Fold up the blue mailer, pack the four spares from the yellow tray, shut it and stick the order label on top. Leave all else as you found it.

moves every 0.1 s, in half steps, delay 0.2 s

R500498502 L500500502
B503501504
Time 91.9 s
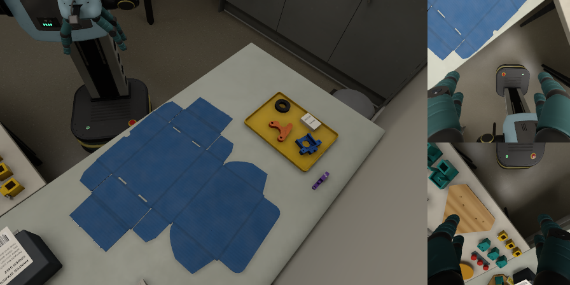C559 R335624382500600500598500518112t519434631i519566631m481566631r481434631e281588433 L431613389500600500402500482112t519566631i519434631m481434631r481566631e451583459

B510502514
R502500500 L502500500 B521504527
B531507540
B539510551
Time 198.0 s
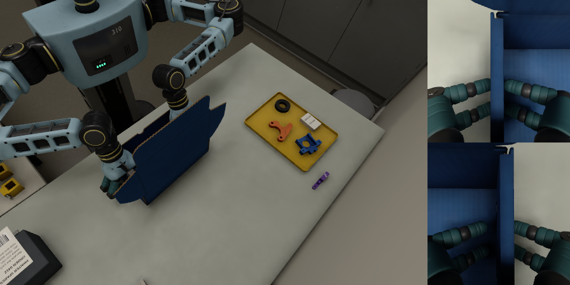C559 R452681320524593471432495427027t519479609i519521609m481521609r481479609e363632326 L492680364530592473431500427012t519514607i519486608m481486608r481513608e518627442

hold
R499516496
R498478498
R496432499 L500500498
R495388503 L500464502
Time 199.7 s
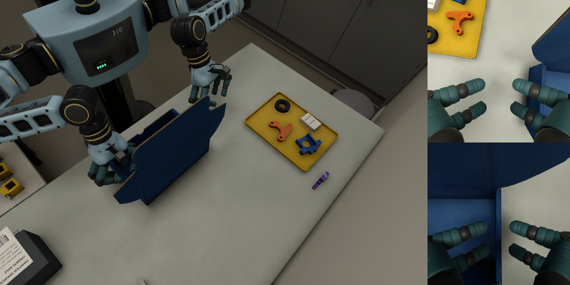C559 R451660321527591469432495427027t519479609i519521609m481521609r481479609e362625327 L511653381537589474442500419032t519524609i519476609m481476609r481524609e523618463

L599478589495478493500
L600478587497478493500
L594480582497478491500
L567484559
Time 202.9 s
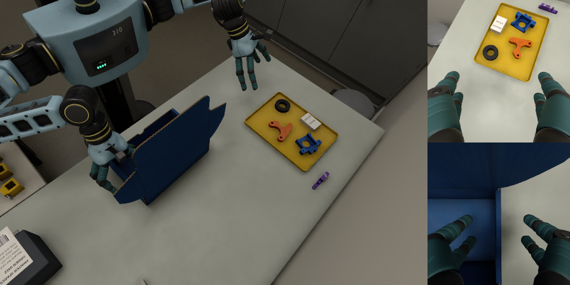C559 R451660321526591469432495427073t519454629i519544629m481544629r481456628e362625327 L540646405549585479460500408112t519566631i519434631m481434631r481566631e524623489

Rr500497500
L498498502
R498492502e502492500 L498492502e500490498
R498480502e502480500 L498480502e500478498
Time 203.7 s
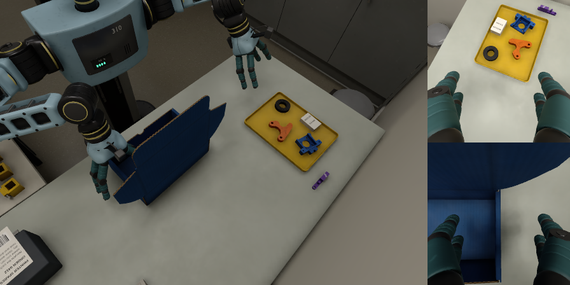C559 R451659321526591469432495427112t519434631i519566631m481566631r481434631e362622327 L540644405549585479460500408112t519566631i519434631m481434631r481566631e524620489

R500432500e504440501 L500432500e501438496
R500436502e504440501 L500436500e501440496
R500442502e502442500 L500442500e500442498
R498442502e502444500 L498442502e500444498
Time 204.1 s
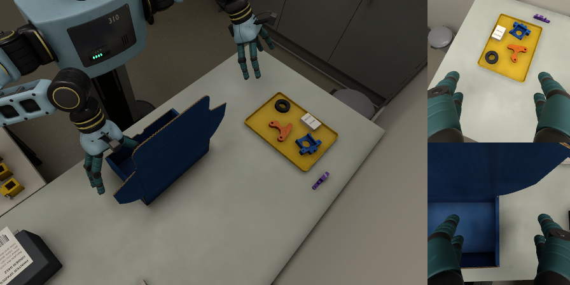C559 R451647320526591469432495427112t519434631i519566631m481566631r481434631e362613327 L540633405549585479460500408112t519566631i519434631m481434631r481566631e523611488

R498448502e502446500 L498446502e500446498
R498446502e502448500 L498446502e500446498
R498448502e502448498 L498448502e500448498
R498444502e502446498 L498444502e500444498
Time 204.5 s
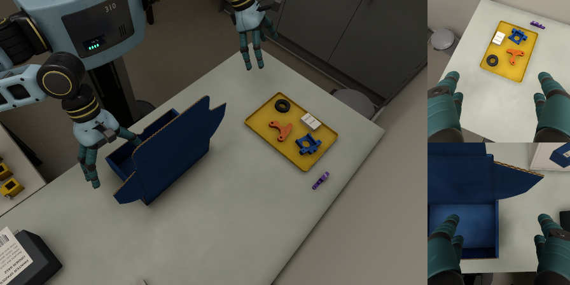C559 R451638321526591469432495427112t519434631i519566631m481566631r481434631e362604327 L540624405549585479460500408112t519566631i519434631m481434631r481566631e523602488

R498442502e502442500 L498442502e500442498
R498446500e502444500 L498446502e500444498
R498458500e500450500 L498458502e502450500
R500474502 L500474502
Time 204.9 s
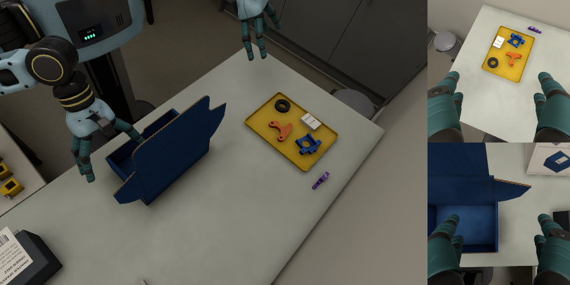C559 R451629321526591469432495427112t519434631i519566631m481566631r481434631e362595327 L540615405549585479460500408112t519566631i519434631m481434631r481566631e523593488

R500488502
hold
hold
hold
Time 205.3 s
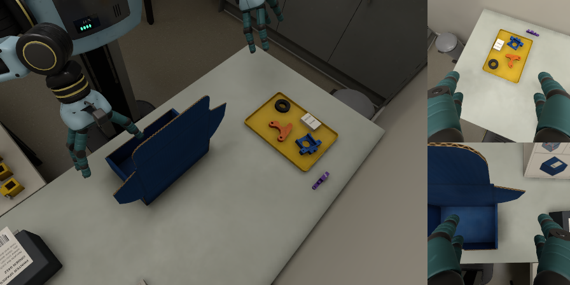C559 R451624321526591469432494427112t519434631i519566631m481566631r481434631e362589327 L540610405549585479460500408112t519566631i519434631m481434631r481566631e524587489

hold
B505500492
B513501478
B519502467
B518502469
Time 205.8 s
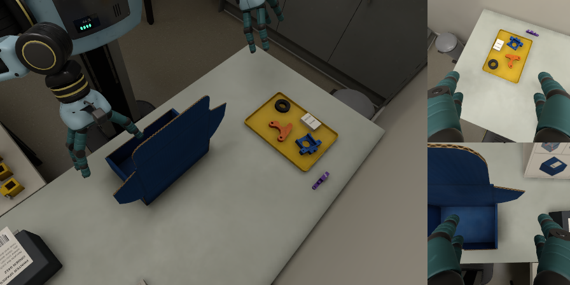C559 R450624320526591468431494427112t519434631i519566631m481566631r481434631e361589327 L540610404549585479460500409112t519566631i519434631m481434631r481566631e524587487

B511501483
hold
hold
hold
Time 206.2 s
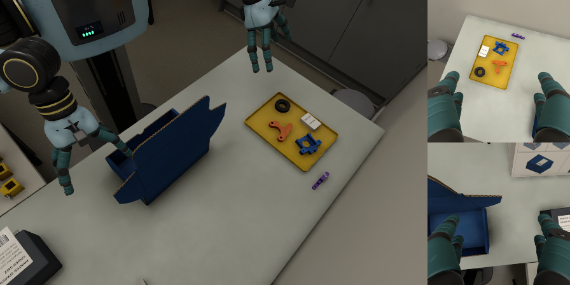C559 R446625310523591467426495433112t519434631i519566631m481566631r481434631e357589326 L542611387547585475452501412112t519566631i519434631m481434631r481566631e532587473

R500500498
hold
hold
hold
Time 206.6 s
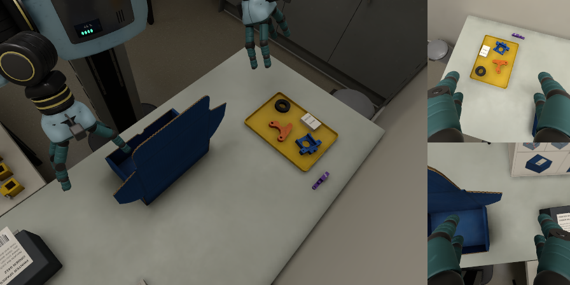C559 R445624312524591466426495433112t519434631i519566631m481566631r481434631e357589326 L541610389547585475452500412112t519566631i519434631m481434631r481566631e532587473

hold
L525534494500498500500t500490500i500510500m500510500r500491500
L554570480500496500500t500488500i500512500m500512500r500488500
L575598472500494500500t500488500i500511500m500511500r500489500
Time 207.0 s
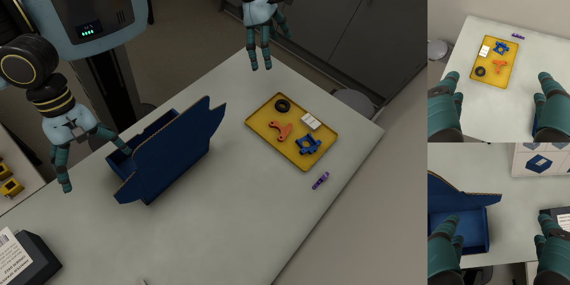C559 R445624312524591466426495433112t519434631i519566631m481566631r481434631e357589326 L541610389547585475452500412112t519566631i519434631m481434631r481566631e532587473

L582608471500492500500t500498500i500502500m500502500r500497500
L583612473498492500500t500488501i500518502m500517502r500482502
L583612473498492498500t500497500i500503500m500503500r500496500
L586612471498492498500t500487501i500518501m500518501r500482501
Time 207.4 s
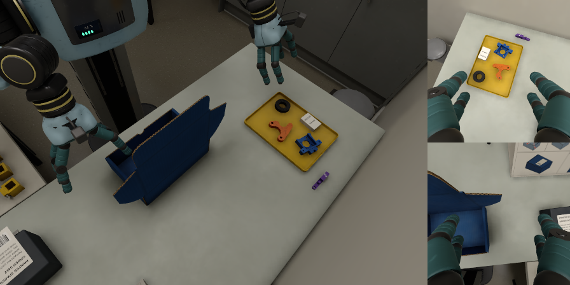C559 R445624312524591467426495433112t519434631i519566631m481566631r481434631e357589326 L552623385547585477455500411093t519554631i519445632m481445632r481555631e533591472

L581608472498492498500t500504499i500496498m500496498r500505498
L558578481t500504499
L532544491
Lm500496499
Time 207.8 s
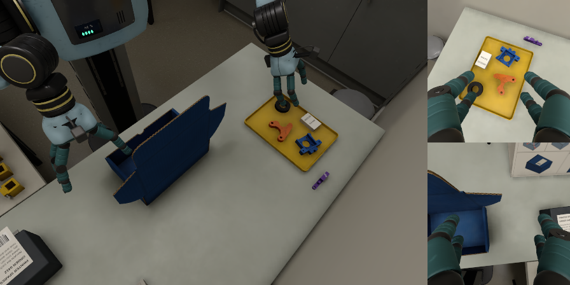C559 R445624312524591466426495433112t519434631i519566631m481566631r481434631e357589326 L564638380548585479459500409074t519545632i519456633m481455633r481544633e534597468

hold
L500500502
hold
L502502498500502500500t500502500i500497500m500497500r500502500
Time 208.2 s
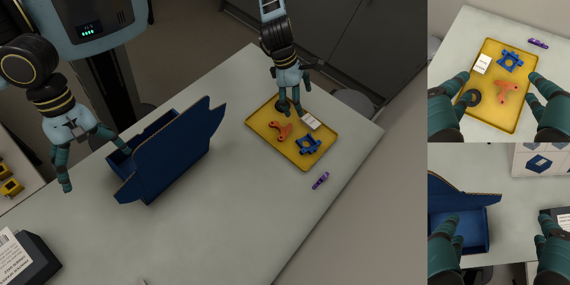C559 R445624312524591466426495433112t519434631i519566631m481566631r481434631e357589326 L569646379549585479461500408086t519551631i519449631m481449631r481551631e535598466

L512512486500514500500e500496490
L524524474500526500500t500502500r500502500
L536532463502536500500m500499500
L541536460502542502500
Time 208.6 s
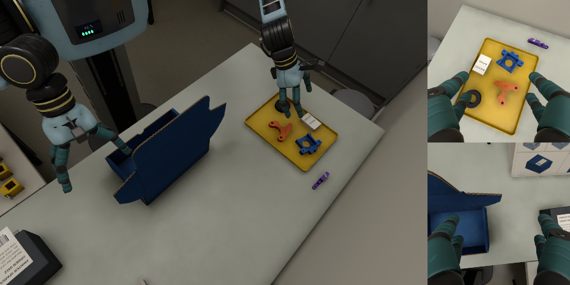C559 R445624312524591466426495433112t519434631i519566631m481566631r481434631e357589326 L570647378548585478459500409089t519553631i519448631m481447631r481553631e535598466

L543538456500544502500
L543540458500544502500
L543538456500544500500
L543540456500544500500
